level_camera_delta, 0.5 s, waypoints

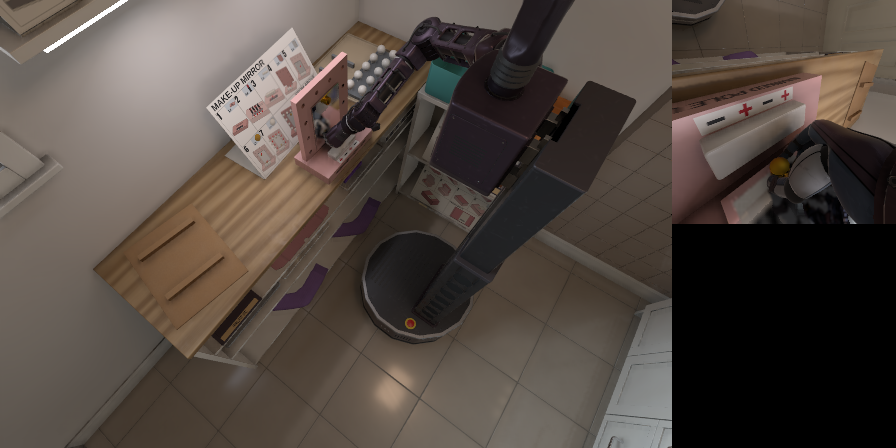R -52 943 792, -41 58 70, -53 48 -70, 10, tips 13 23 104, 13 55 105, 5 36 61, -8 34 55, -18 33 49. Base. Camera 1817, -3 90 43, 100 4 0

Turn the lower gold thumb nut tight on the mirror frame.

R500499500429500552490t501510498i502490498m500500495r499500496l501500496 B500500500
